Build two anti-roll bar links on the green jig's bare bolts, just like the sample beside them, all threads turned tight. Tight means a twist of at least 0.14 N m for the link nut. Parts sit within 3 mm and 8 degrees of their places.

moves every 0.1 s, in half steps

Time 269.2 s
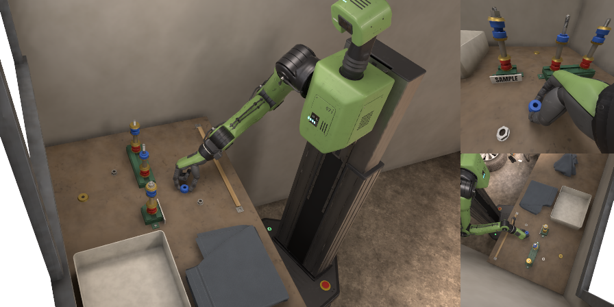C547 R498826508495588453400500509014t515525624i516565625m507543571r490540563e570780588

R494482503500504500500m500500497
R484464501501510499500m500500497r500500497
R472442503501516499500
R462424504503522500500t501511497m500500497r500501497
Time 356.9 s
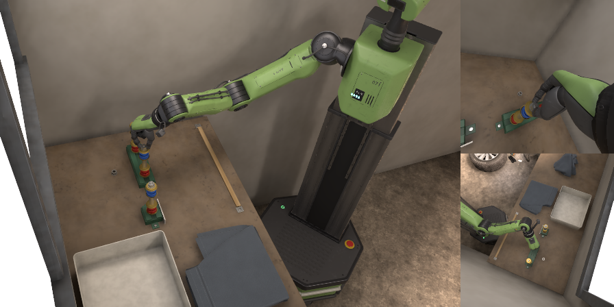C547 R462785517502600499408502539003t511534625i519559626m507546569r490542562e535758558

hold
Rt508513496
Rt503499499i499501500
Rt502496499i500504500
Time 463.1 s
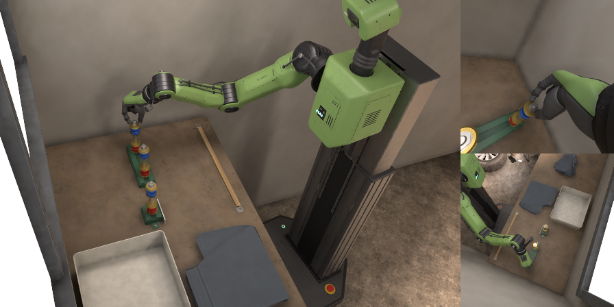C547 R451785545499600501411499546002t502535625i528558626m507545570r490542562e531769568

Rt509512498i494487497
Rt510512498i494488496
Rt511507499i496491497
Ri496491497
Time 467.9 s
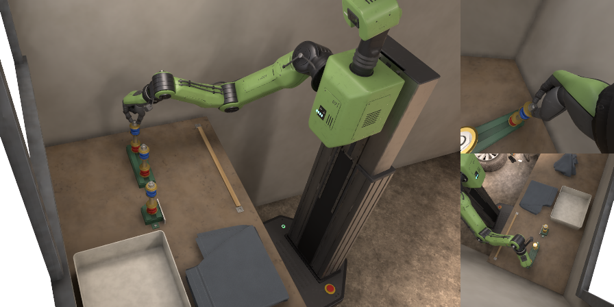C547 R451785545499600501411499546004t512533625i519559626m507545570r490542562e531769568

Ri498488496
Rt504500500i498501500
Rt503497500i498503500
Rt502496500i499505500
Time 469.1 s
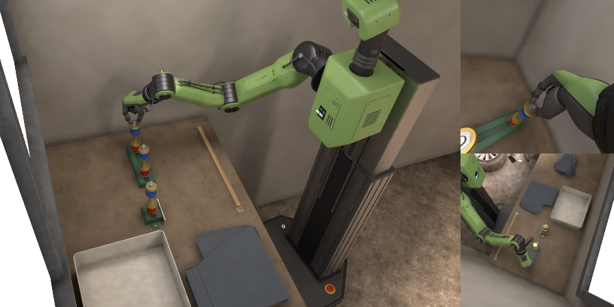C547 R450785545499600501411499546000t505538624i526556625m507545570r490542562e531769568

Rt510507500i495491498
Rt510507499
Rt511507499i496491497
Rt511509497
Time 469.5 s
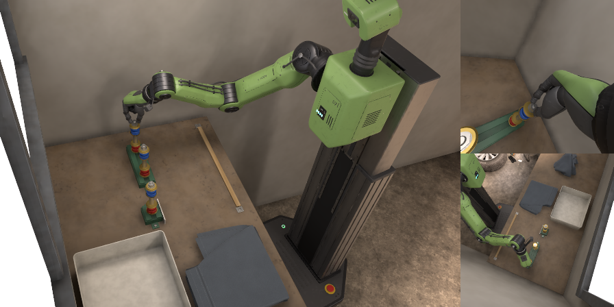C547 R451785545499600501411499546000t508536625i523557626m507545570r490542562e531769568

Ri496490495
Rt511511496i496489495
Ri496489495
hold
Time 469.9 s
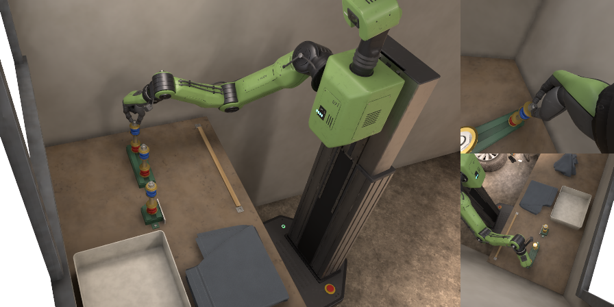C547 R451785545499600501411499546004t513533625i518559626m507545570r490542562e531769568

Rt508513496i499488496
Rt504499500i498502500
Rt503496499i498505500
hold
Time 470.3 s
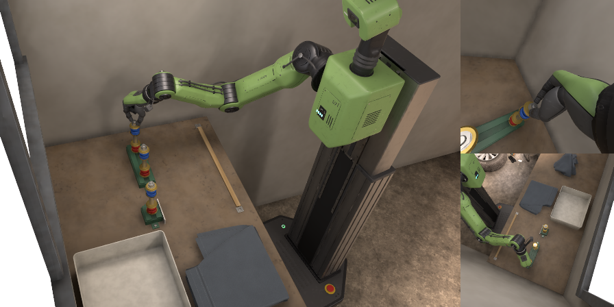C547 R451785545499600501411499546008t517530625i515562626m507545570r490542562e531769568

Rt496497500i504503500
Rt490500500i509500500
Rt486504500i512496500
Rt489507500i509494500
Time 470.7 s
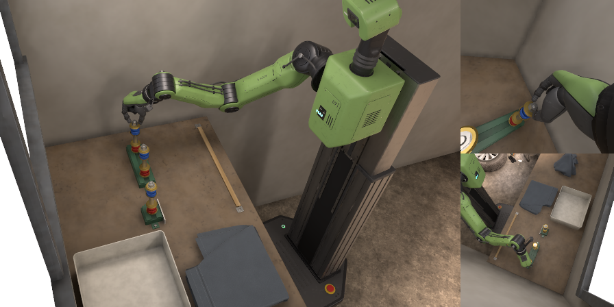C547 R451785545499600501411499546008t506531625i526562626m507545570r490542562e531769568

Rt497508500i504492499
Rt505511499i497489498
Rt510513498i494487496
Rt511508499i495491497
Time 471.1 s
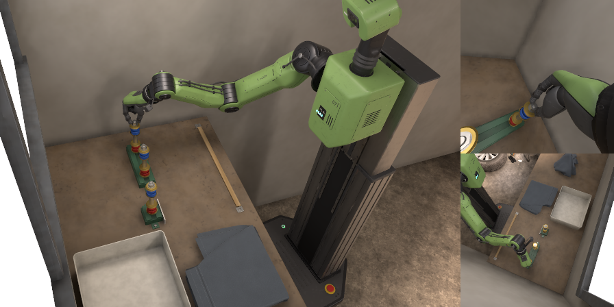C547 R450785545499600501411499546000t505538625i526556626m507545570r490542562e531769568

hold
Ri496491496
Rt510508497i495491496
Rt510509497
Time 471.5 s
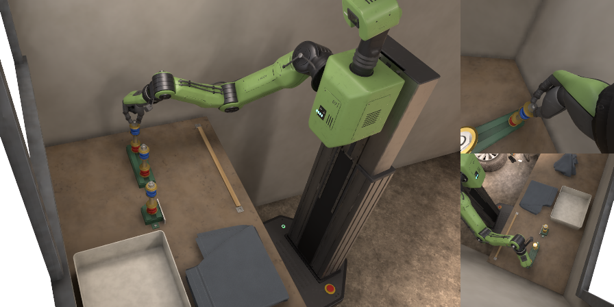C547 R451785545499600501411499546001t508535625i523557626m507545570r490542562e531769568

Rt511510496i495490496
Rt510512496i496489496
Rt510513496
hold
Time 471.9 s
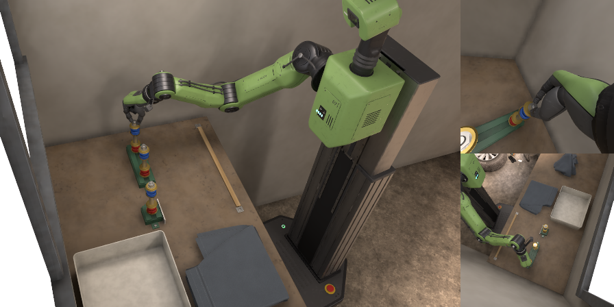C547 R451785545499600501411499546004t514533625i517559626m507545570r490542562e531769568

Rt504500500i498501500
Rt503497499i498504499
Rt502496499i498505499
Rt498497499i501504499
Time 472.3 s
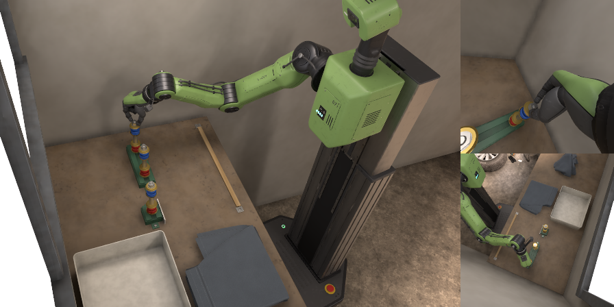C547 R451785545499600501411499546009t517530624i515563625m507545570r490542562e531769568

Rt492499500i507501500
Rt487503500i511497500
Rt488506500i512494500
Rt493508500i506493500
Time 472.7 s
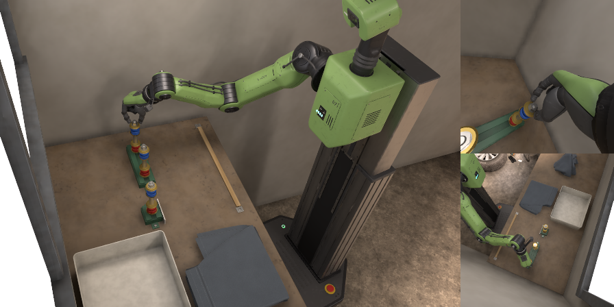C547 R451785545499600501411499546005t504532624i528560625m507545570r490542562e531769568

Rt502510500i499491499
Rt508512499i494488497
Rt510512498i494488496
Rt511507499i496491497
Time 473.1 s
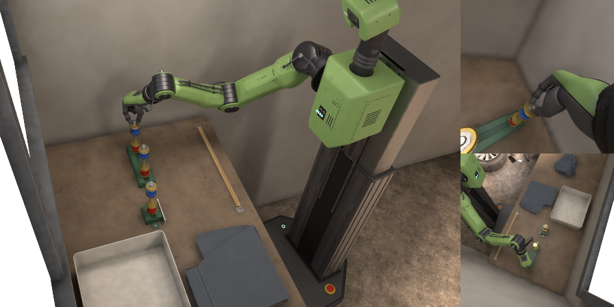C547 R450785545499600501411499546000t505538625i525556625m507545570r490542562e531769568

Ri496491497
Rt511507498
Rt511508497i495490496
Ri495490495
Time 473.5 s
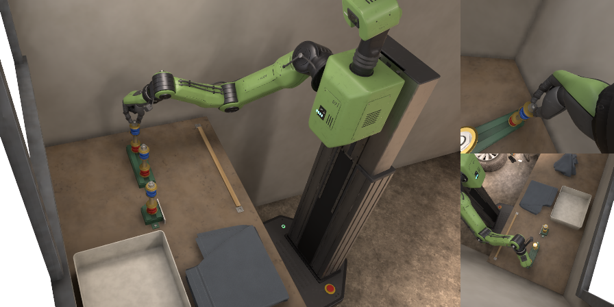C547 R451785545499600501411499546001t509535625i522558626m507545570r490542562e531769568

Rt511511496i495489495
Ri496489495
Ri498488496
Rt507514495
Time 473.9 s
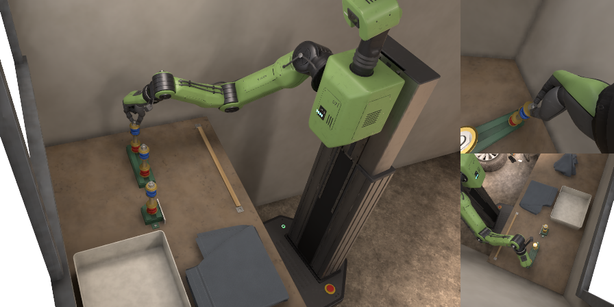C547 R451785545499600501411499546004t515533625i516559626m507545570r490542562e531769568

Rt503498499i499503500
Rt502495500i499505500
Rt500495500i500505500
R500502500t495498500i505503500
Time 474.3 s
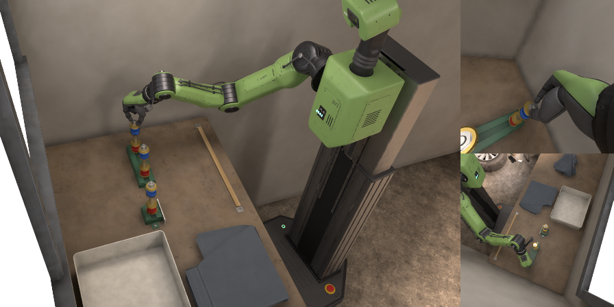C547 R451785545499600501411499546011t516529625i515564626m507545570r490542562e531769568

Rt489502500i510499500
Rt487505500i512495500
Rt491507500i509493500
Rt498509500i502492499
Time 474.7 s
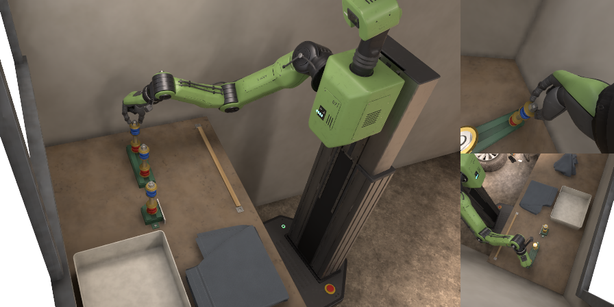C547 R451785545499600501411499546003t503534625i528559626m507545570r490542562e531769568

Rt506511499i496489497
Rt510512498i494487496
Rt511507499i495491497
hold
Rt511507498i495491496
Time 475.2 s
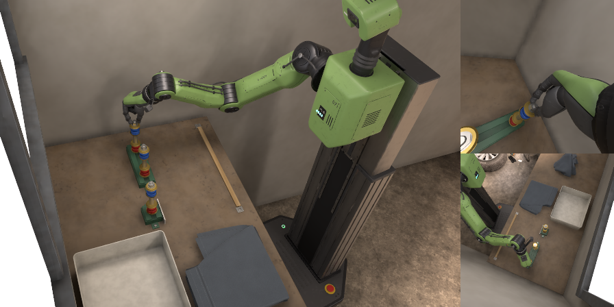C547 R450785545499600501411499546000t505537625i525556626m507545570r490542562e531769568

Ri495491496
Rt513508497i495491496
Rt513509497i495490496
Rt514510497
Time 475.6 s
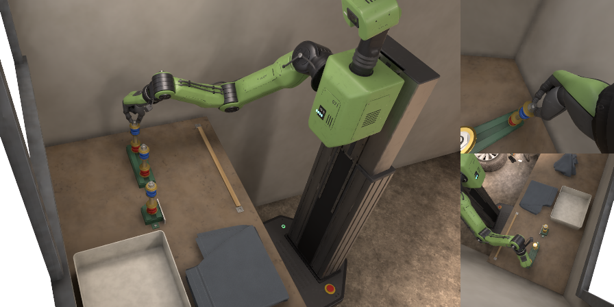C547 R451786546499600501411499546000t508537624i519558626m507545570r490542562e531769568

Ri497489496
Rt511510497
Rt508507498i500490497
Rt508500500i500498499
Rt508493501i499505500
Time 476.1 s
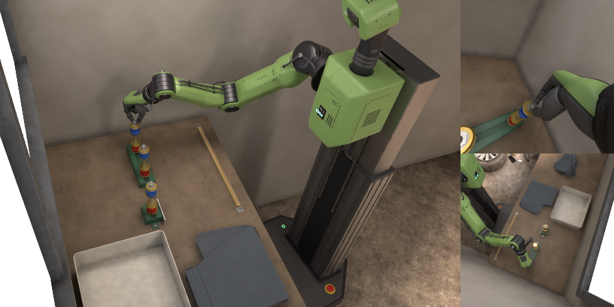C547 R451786546499600501411499546001t509536624i516558626m507545570r490542562e531769568

Rt508492501i499506500
hold
Rt502498500
hold
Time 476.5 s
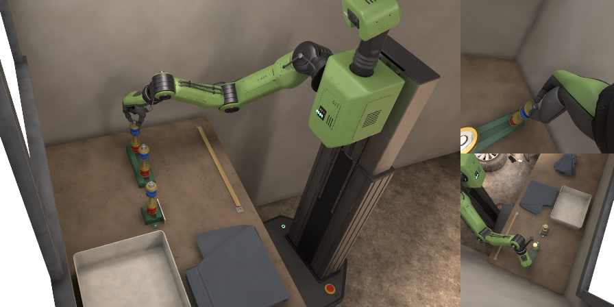C547 R451785545499600501411499546011t517529625i515564626m507545570r490542562e531769568

R500500503
Rm500500501
Rt499500500i500501500m499500502r500498504
hold
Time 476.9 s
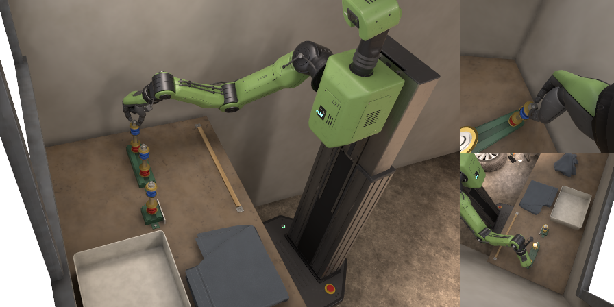C547 R451785545499600501411499546011t516528625i515564626m507545571r490542562e531769568

Rt499498500i500503500m500500502
R501500499503492500500
R501500496508484500500
R501500496511480500500m500499501
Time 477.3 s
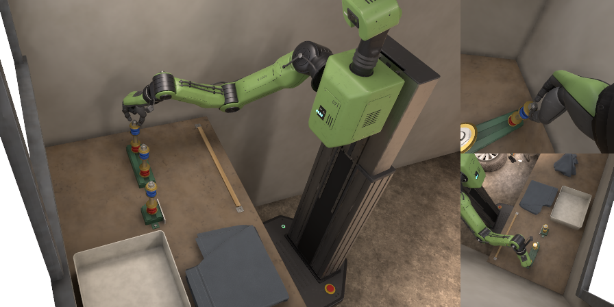C547 R451785545499600503409497541014t516526625i515567626m507545573r490540566e532770568

R500500497511480500500
R500500497514476497500
R500502497517470497500m500499501
R500502494518468499500
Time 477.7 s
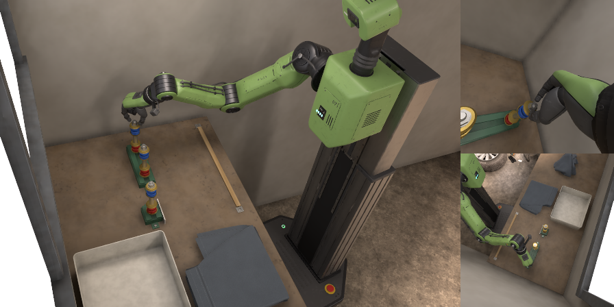C547 R451785545498599513403495524014t516526625i515567626m507544574r490540566e532770568

R501502496518468499500
R503502494520468500500
R503502494520468500500
R503502494520470503500
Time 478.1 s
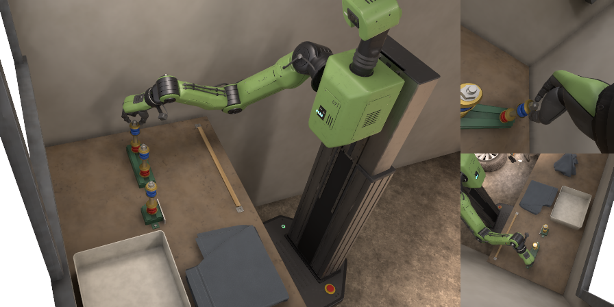C547 R451786545494596526400494500014t515526625i515567626m507543574r490540566e534772569

R503502497518470504500
R503502497518472504500
R503502497518472504500
R504504496518472507500
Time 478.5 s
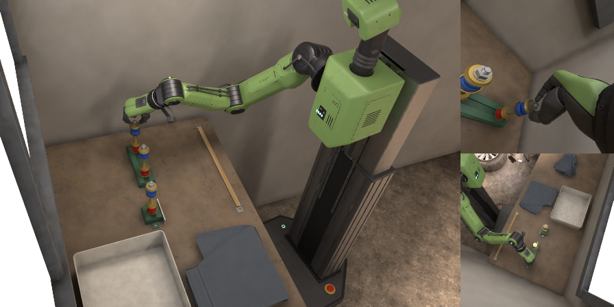C547 R451786545484592537403492479014t515526625i515567626m507543574r490540566e537773571

R504504496516474507500
R503502497510484504500
hold
hold
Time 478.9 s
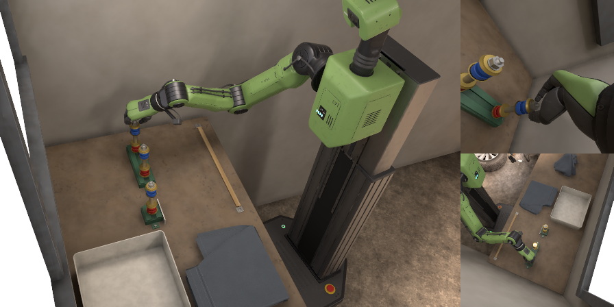C547 R451786544476588541406491466014t515526625i515567626m507543574r490540566e539775573

hold
hold
Rt499506500i500494500
hold
Rt500506500i500494500
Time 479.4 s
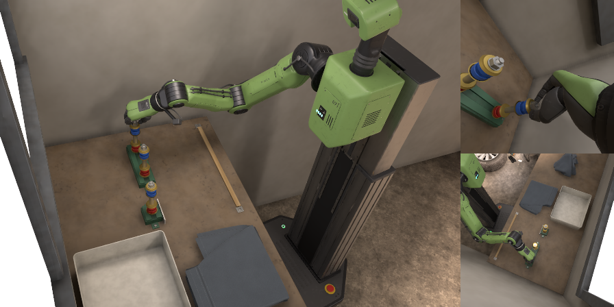C547 R451786544477588541406491466009t515530625i515564626m507543574r490540566e539775573

Rt500506500i500498500
Rt500506500
Rt501502499i501497499
Rt502516494i503481493m500500498r500500499
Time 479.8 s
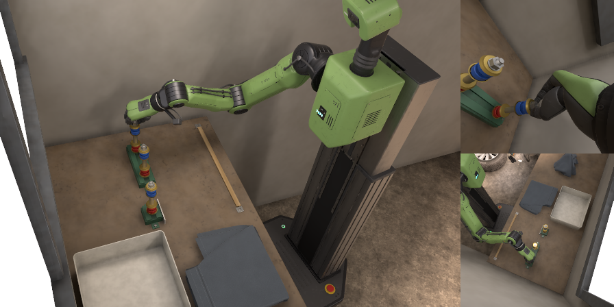C547 R451786544477588541406491466005t514533625i515563626m507543574r490540566e539775572

Rt504529487i506467485m500500497r500500497
Rt506538480i508460478
Rm500500497r500500497
Rm500500497r500500497
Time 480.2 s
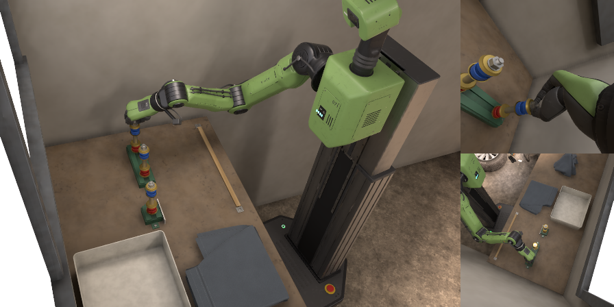C547 R451786544476588541406491466002t513535624i516561626m507544571r490540562e539775573

Rm500500497
Rm500500497r500501497
hold
Rm500500497r500501497
hold
Rm500500497r500501498
hold
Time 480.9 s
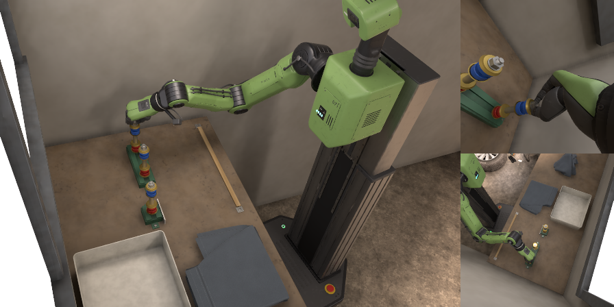C547 R451786544476588541406490466002t513535624i516561626m507544565r490541557e539775573

R500502500499504499500
R500504500496506499500t508536480m500501498r500501499
R500504500496506499500
R499504501497506497500
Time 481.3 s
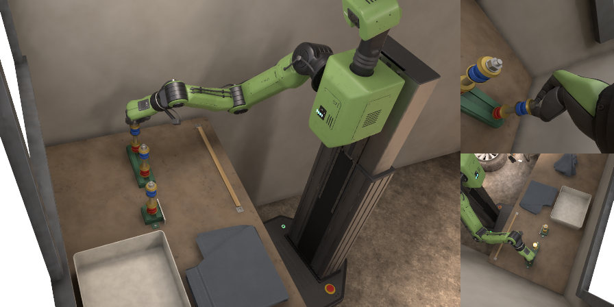C547 R451786544477589540406490469002t513535624i516561626m507545563r489543556e539775573

R499504501497506497500
R499504501496506496500
R499504501496508496500
R499504501496506496500
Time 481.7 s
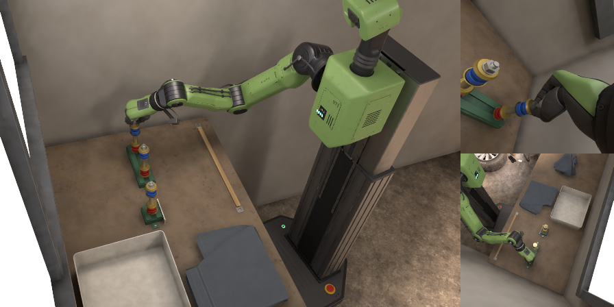C547 R451786544480590538404490473003t513535624i516561625m507545563r489543556e538774572

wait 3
Rt510537481
hold
hold
R501504501499502499500
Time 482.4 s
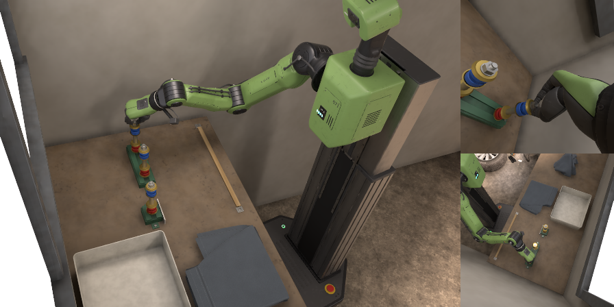C547 R451786544481591538404490474003t513535624i516561625m507545563r489543556e538774572

R501504501497504497500
R499504501497506497500
R499504501497506497500
hold
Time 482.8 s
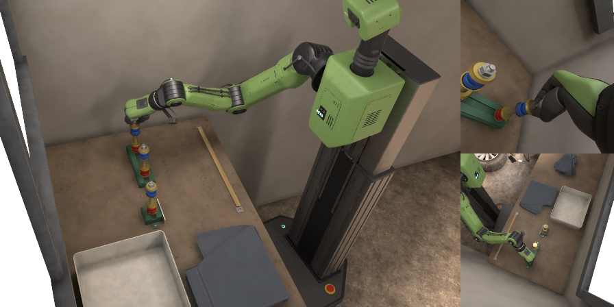C547 R451786544482592536403490477003t513535624i516561625m507545563r489543556e538774571

R500504503497504497500
R500504503496506499500t511537480i508462479
hold
R501504501497506497500
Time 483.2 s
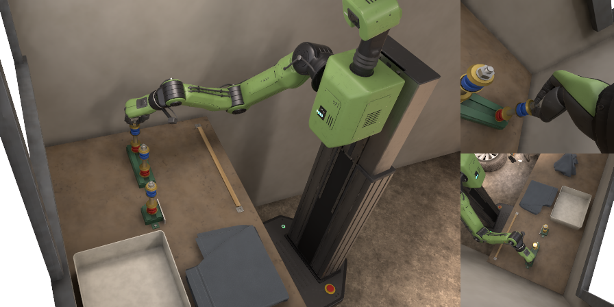C547 R451786544483592535403490480003t512535624i516561625m507545563r489543556e538774572

R500504503497506497500
R500504503497506497500
R500504503497506497500
R500504503497506497500
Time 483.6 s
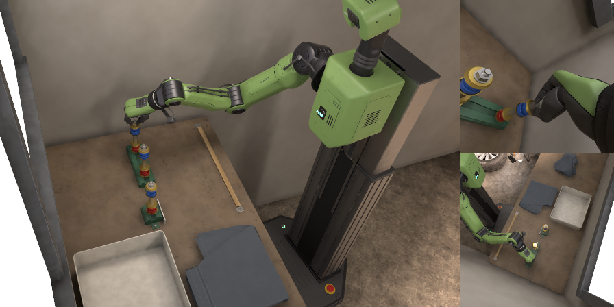C547 R451786544485593533402490484003t512535624i516561625m507545563r489543556e537773571

Rt512538480i508463479
R500504503497506497500
R500504503497506497500
R500504503497506497500
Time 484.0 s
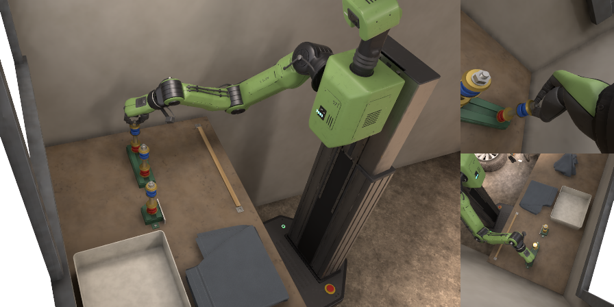C547 R451786544486594532401490486003t512535624i516560625m507545563r489543556e537773571

R500504503497506497500
Rt513538480
hold
hold
hold
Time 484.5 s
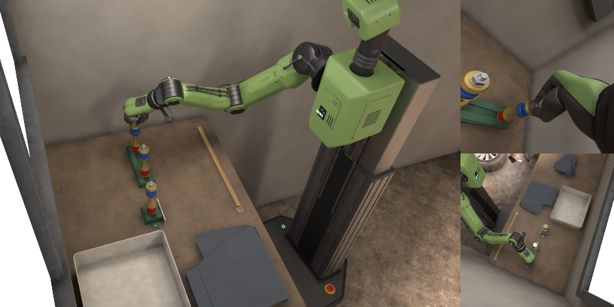C547 R451786544487594531401491488003t512535624i516560625m507545563r489543556e536773570

hold
R500504503499504499500
Rt514538480
R500504503499506499500
R500504503497506497500
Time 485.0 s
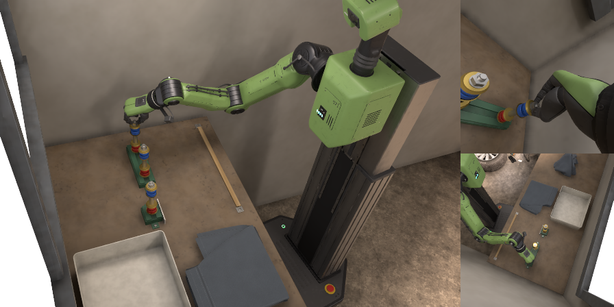C547 R451786544488595530401490490003t513535624i516560625m507545563r489543556e536773570

R500504503496506499500
R501504504497506500500
R501504504499506499500
R500506503497506497500
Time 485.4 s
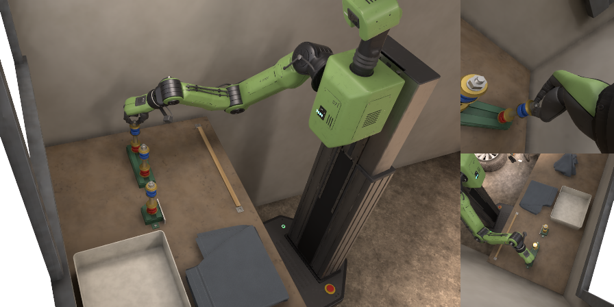C547 R451786544489595529401490493003t513535624i516560625m507545563r489543556e536773570

R500506503497506497500t515538479
hold
R500506503499506499500
R500506503496506499500
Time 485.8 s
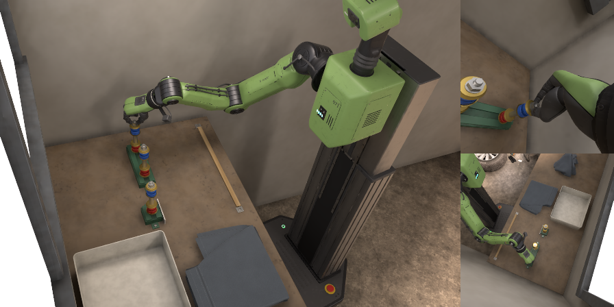C547 R451786544490596527401491495003t513534624i516560625m507545563r489543556e536773570

R501506504496506499500
R501506504497506497500
R500506503497506497500
R500506503497506497500
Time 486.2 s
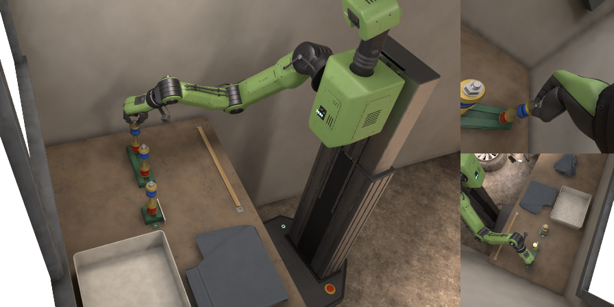C547 R451786544491596526400491499003t513534624i516560625m507545563r489543556e535772570

R501506504496506499500
hold
R500506503499504499500t516538479i508463480
hold
